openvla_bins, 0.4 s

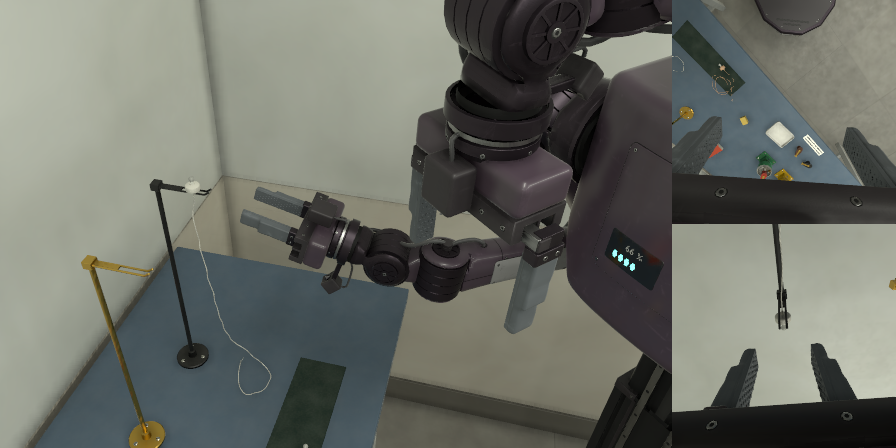R -117 -25 896, -93 -36 2, -25 60 -76, 48. L 106 35 494, 0 78 62, 51 54 -67, 110. Camera 927, 1 -78 -62

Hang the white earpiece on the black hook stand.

138 131 128 128 128 128 110 128 128 128 128 128 128 255
